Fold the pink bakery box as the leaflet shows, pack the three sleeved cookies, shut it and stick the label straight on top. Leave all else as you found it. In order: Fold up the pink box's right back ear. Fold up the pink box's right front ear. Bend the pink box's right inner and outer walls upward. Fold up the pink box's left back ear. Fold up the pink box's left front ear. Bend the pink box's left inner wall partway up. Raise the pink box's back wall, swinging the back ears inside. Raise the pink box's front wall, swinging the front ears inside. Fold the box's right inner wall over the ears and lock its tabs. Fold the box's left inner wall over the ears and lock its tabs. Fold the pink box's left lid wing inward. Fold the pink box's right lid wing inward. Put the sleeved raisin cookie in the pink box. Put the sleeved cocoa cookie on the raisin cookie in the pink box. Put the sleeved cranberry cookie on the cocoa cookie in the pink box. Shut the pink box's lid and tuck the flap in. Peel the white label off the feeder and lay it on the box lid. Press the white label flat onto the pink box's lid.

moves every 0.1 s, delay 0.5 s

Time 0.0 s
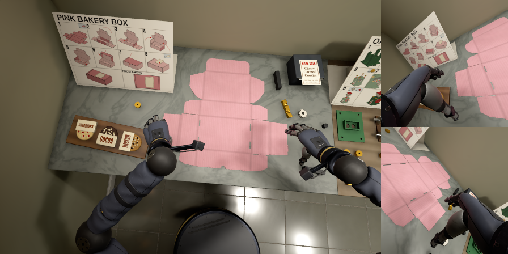C575 R591699289500600500472500596096t515488623i521606624m504606625r487607622l472604602e662649215 L479694295500600500528500404096t515512623i521394624m504394625r487393622l472396602e433680220

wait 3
Re501498501 Le499499500
hold
Re501495501 L500501500e498497499
Re501494501 Le498496499
R500501500e501492502 Le498495498
Re501492503 Le497495498
Re501491503 Le497494498
Re501490503 Le497494498
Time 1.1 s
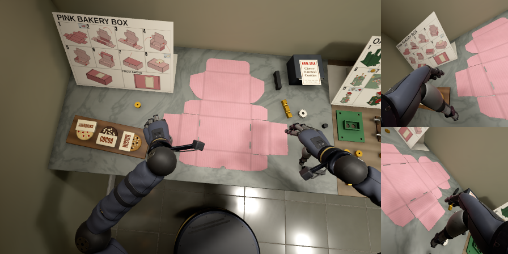C575 R591699289500600500472500596096t515488623i521606624m504606625r487607622l472604602e662648215 L479694295500600500528500404096t515512623i521394624m504394625r487393622l472396602e432680220

Re501489503 Le497493498
Re501488504 Le497492498
Re502487505 Le497492498
Re501487505 Le497491497
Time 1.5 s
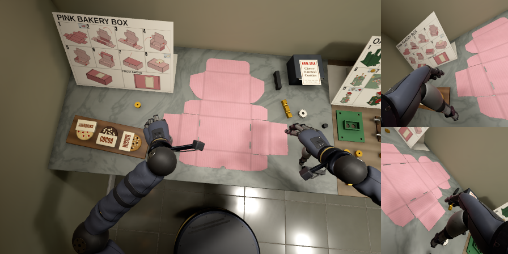C575 R591699289500600500472500596096t515488623i521606624m504606625r487607622l472604602e662645216 L479694295500600500528500404096t515512623i521394624m504394625r487393622l472396602e432678220

Re501486505 Le497491497
Re501486506 Le497491497
Re500484506 Le497490497
Re500485506 Le498490497
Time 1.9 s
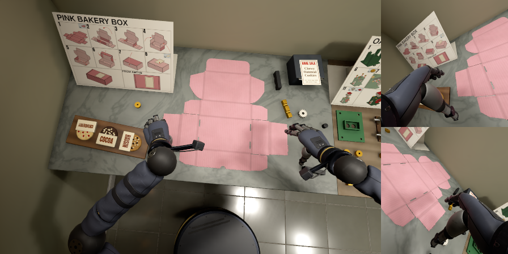C575 R591699289500600500472500596096t515488623i521606624m504606625r487607622l472604602e663640217 L479694295500600500528500404096t515512623i521394624m504394625r487393622l472396602e430674219

Re500486506 Le498490497
Re500487506 Le498490497
Re500487507 Le499491497
Re500486507 Le499490497
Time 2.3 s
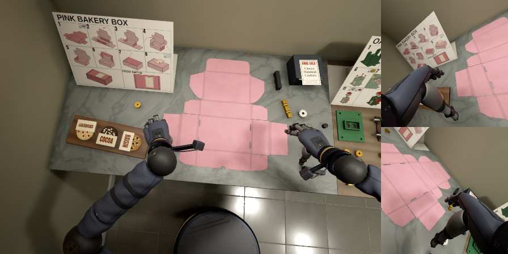C575 R591699289500600500472500596096t515488623i521606624m504606625r487607622l472604602e663634220 L479694295500600500528500404096t515512623i521394624m504394625r487393622l472396602e429670218

Re499486508 Le499489497
Re499486508 Le499488497
Re499486508 Le499488497
Re499487508 Le499489497
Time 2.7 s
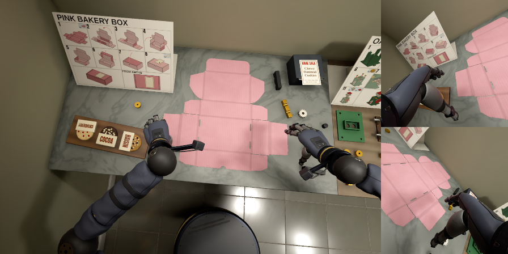C575 R591699289500600500472500596096t515488623i521606624m504606625r487607622l472604602e663628222 L479694295500600500528500404096t515512623i521394624m504394625r487393622l472396602e429666217

Re498487508 Le500489497
Re498487508 Le500489497
Re498487508 Le500489497
Re498488508 Le500489497
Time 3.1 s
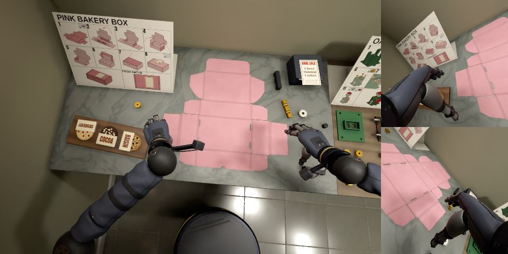C575 R591699289500600500472500596096t515488623i521606624m504606625r487607622l472604602e663622226 L479694295500600500528500404096t515512623i521394624m504394625r487393622l472396602e428661215

R500499500e498488508 Le501489497
Re497487509 Le501488497
Re497488509 Le501488498
Re497490507 Le501491498
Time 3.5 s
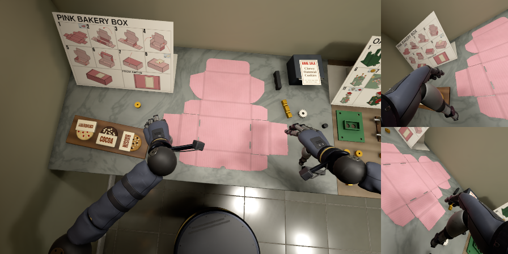C575 R591699289500600500472500596096t515488623i521606624m504606625r487607622l472604602e662616229 L479694295500600500528500404096t515512623i521394624m504394625r487393622l472396602e428656214

Re498492506 Le501493498
L500499500
Re498494504 Le500494499
Re498494504 L500499499e500494499
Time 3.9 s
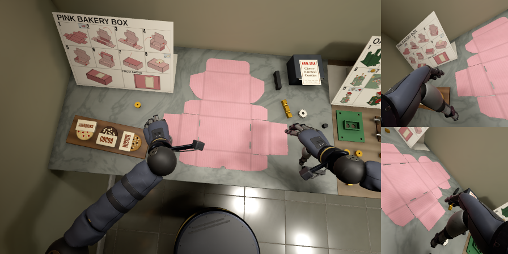C575 R592699289500600500472500596096t515488623i521606624m504606625r487607622l472604602e661610233 L479694295500600500528500404096t515512623i521394624m504394625r487393622l472396602e429651213

Le500493499
R500499499
hold
R500499500e500499501 Le501500500
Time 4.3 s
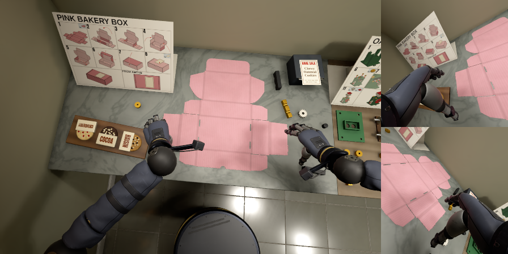C575 R591699289500600500472500596096t515488623i521606624m504606625r487607622l472604602e660607236 L479694295500600500528500404096t515512623i521394624m504394625r487393622l472396602e429648212

hold
hold
hold
hold
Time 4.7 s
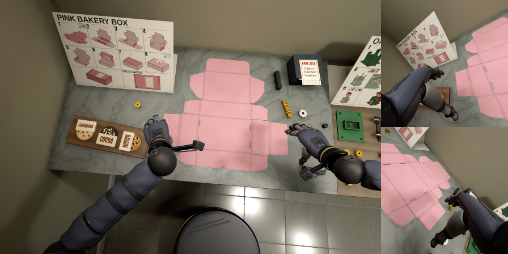C575 R591699289500600500472500596096t515488623i521606624m504606625r487607622l472604602e659605237 L479694295500600500528500404096t515512623i521394624m504394625r487393622l472396602e429646212

hold
Li499500500m500510500r500504501
Li497500500m500534493r500524499l501512505
Li495500500m501554471r501558481l504543504
Li495500500m502548457r502559455l507562480
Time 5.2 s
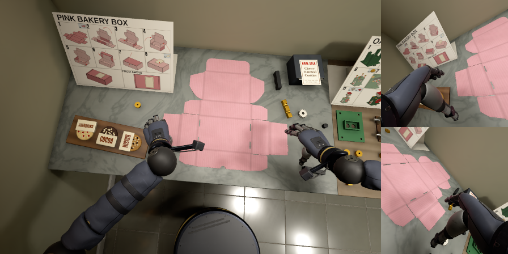C575 R591699289500600500472500596096t515488623i521606624m504606625r487607622l472604602e659605237 L479694295500600500528500404096t515512623i521394624m504394625r487393622l472396602e429646212

Lm502525463r503536450l505548456
Lr501510469l502520458
Lm500502493r501501490l500501477
Lm500501494r500500498l500500493
Lm500500496r500499495l501500497
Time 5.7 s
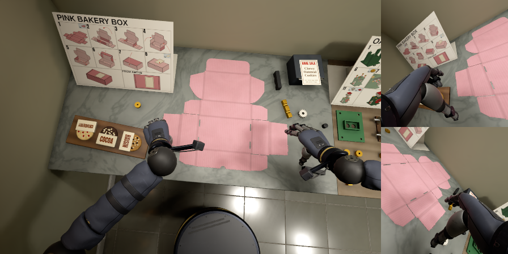C575 R591699289500600500472500596096t515488623i521606624m504606625r487607622l472604602e659605237 L479694295500600500528500404084t515512623i518395624m504431616r487425619l473414609e429646212

Ri499500500m500491500r500498500 Lr500499496
Ri497500500m500470494r500475500l501490505
Ri495500500m501448474r501445484l504460505
Ri495500500m502450454r502442458l507438483
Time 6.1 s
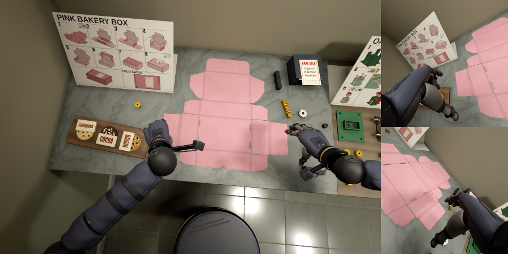C575 R591699289500600500472500596096t515488623i521606624m504606625r487607622l472604602e659605237 L479694295500600500528500404072t515512623i515395624m506456578r490461571l478461562e429646212

Rm502471458r502464447l506449456
Rl503477457
Rl500499477
Rm500500498r501500496l500501494
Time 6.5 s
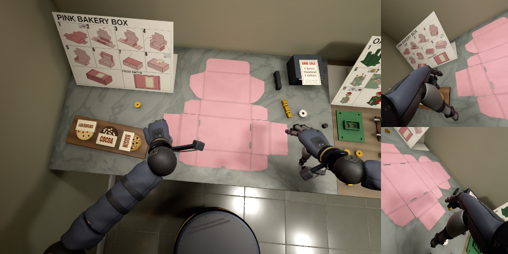C575 R591699289500600500472500596092t515488623i519606624m504584622r487589622l472598606e659605237 L479694295500600500528500404072t515512623i515395624m506456575r490460567l479461560e429646212

Rl501500498
Rl501500498
R503498501
R508496502501501499500l500500498
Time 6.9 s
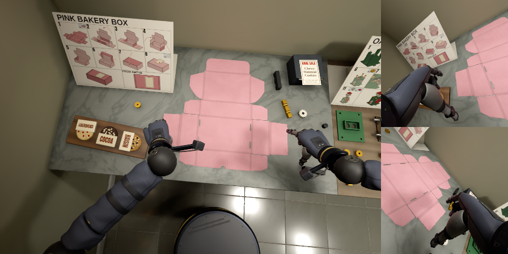C575 R591699289500600500472500596072t515488623i515605624m506543576r490541568l479538565e659605237 L479694295500600500528500404072t515512623i515395624m506456575r490460567l479461560e429646212

R512494503502502498500
R516493503502503497500l500500499
R520492504502504497500e512507483
R521491503502504497500e515510479
R521491502501504497500e514512479
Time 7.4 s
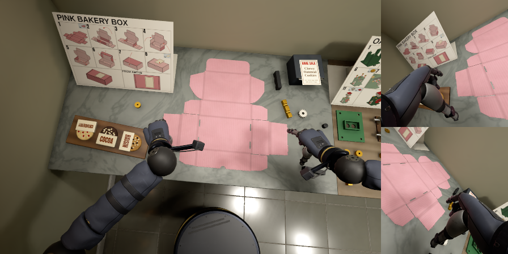C575 R592698289500600500472500596072t515488623i515605624m506544575r491541566l479539561e659605237 L479694295500600500528500404072t515512623i515395624m506456575r490460567l479461560e429646212

R520492500500503497500
R517494498500502498500
R513496496499501499500
R507498494498500500500
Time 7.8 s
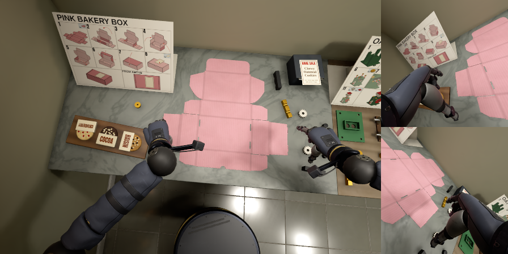C575 R600695291504600503477498597072t515488623i515605624m506544575r491541566l479539560e663606231 L479694295500600500528500404072t515512623i515395624m506456575r490460567l479461560e429646212

R499499493497498501500e504532483
R490500493496495502500e502537489
R481500493496492503500e498540494
R473499493497489504500e494541498
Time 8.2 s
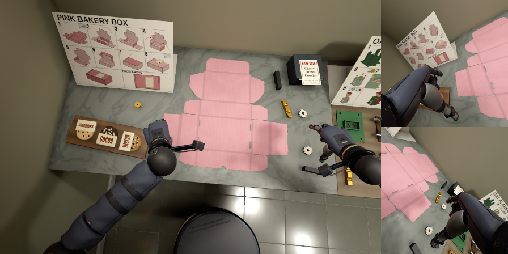C575 R608692291507600503481498598072t515488623i515605624m506544575r491541566l479539560e669613221 L479694295500600500528500404072t515512623i515395624m506456575r490460567l479461560e429646212

R467498493497486505500e490541503
R461495494498484505500e485541509
R456491494499482505500e482537515
R454488494500480505500e479532519
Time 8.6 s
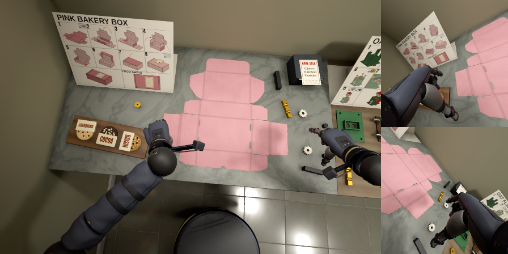C575 R606692288505600499476502597072t515488623i515605624m506544575r491541566l479539560e672628214 L479694295500600500528500404072t515512623i515395624m506456575r490460567l479461560e429646212

R454486493502479504500e477528521
R455483493503479503500e476523523
R457482492503480503500e477518523
R461482491504481503500e477514522
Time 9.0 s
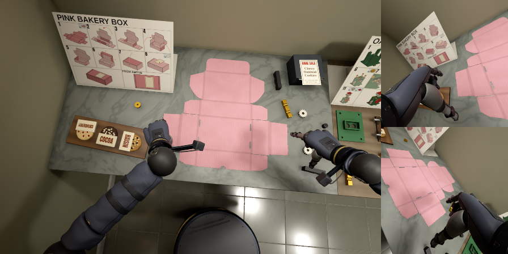C575 R591691285499600496455503589072t515488623i515605624m506544575r491541566l479539560e668646216 L479694295500600500528500404072t515512623i515395624m506456575r490460567l479461560e429646212

R467483491504482502500e479511520
R472484492504484501500
R477487493504487501500
R483490494503490501500
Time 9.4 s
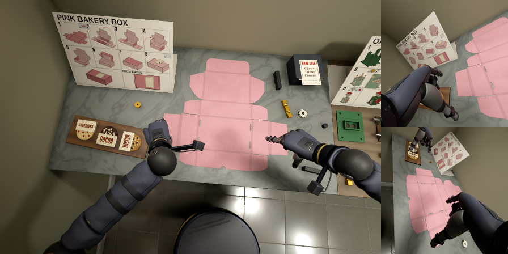C575 R571684282495600497430498571072t515488623i515605624m506544575r491541566l479539560e658658225 L479694295500600500528500404072t515512623i515395624m506456575r490460567l479461560e429646212

R489493495502493501500
R495496498
hold
R500500500
